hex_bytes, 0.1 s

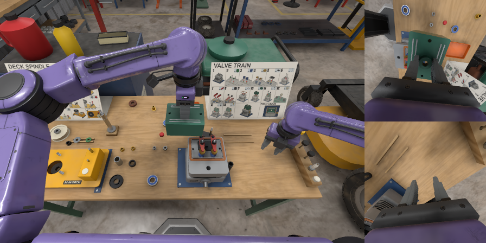R 355 584 299, 0 100 0, 87 0 -49, 40. L 9 397 339, -1 100 0, 3 0 100, 33. Base. Camera 715, 0 80 60, 100 0 0

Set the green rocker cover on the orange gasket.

80080080080080080093872B7807FF7FF8007D5FC0800800800
